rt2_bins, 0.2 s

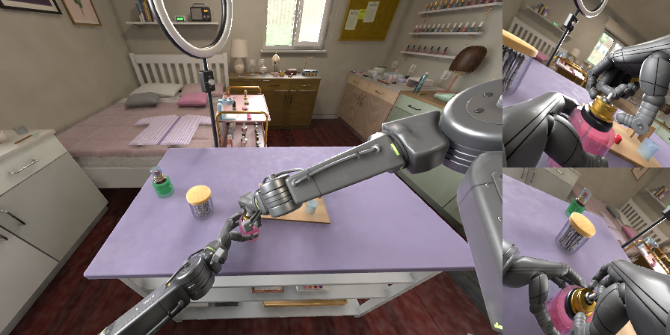R 457 8 91, 0 -2 -100, 82 58 -1, 22, tips 14 15 90, 14 63 91, 5 36 62, -8 35 54, -18 33 48. L 461 2 49, 34 -91 -22, -94 -33 -10, 56, tips 13 -4 104, 17 -73 105, 3 -73 105, -11 -74 102, -23 -71 92. Base. Camera 160 4 519, 78 0 -62, 0 -100 0

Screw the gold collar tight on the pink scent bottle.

0 128 129 128 129 128 190 185 128 128 128 128 128 128 128 128 128 128 128 128 128 128 128 128 128 128 128 128 128 123 128 128 128 128 128 128 128 128 128 128 128 128 128 128 128 128 128 128
